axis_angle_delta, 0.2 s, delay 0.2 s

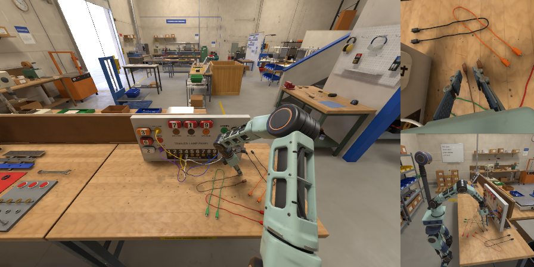R 573 -102 68, 11 -46 -88, -96 -28 2, 34. Base. Head 0 34. Camera 9 135 728, 83 0 -56, 0 -100 0

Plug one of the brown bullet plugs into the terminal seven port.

position: 0.2 0.1 0.1; rotation: -0.09 -0.83 0.55 0.7
base: 0.0 0.0 0.0
